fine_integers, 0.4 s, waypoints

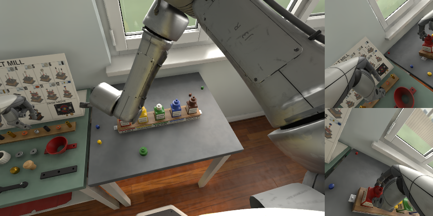R 572 57 110, 0 2 -100, 95 -30 -1, 27, tips 15 29 134, 26 72 135, 6 71 135, -11 47 60. L 538 363 192, 0 0 -100, -98 21 0, 13, tips 15 -30 134, 17 -71 135, 7 -47 81, -11 -44 72. Base. Head -13 51. Camera 128 -14 657, 61 -14 -78, -23 -97 0
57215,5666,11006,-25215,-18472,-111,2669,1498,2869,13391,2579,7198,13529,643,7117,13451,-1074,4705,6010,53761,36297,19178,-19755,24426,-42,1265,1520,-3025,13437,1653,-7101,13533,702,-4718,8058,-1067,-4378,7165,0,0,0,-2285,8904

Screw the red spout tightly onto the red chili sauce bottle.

57004,5527,10795,-28782,-12512,-21,1140,1397,4961,12792,2409,6156,13231,595,6272,13092,-1073,4713,6012,53837,36271,19129,-19753,24430,-35,1297,1532,-3002,13440,1604,-7093,13555,698,-4710,8058,-1066,-4378,7175,1,-9,-6,-2281,8904
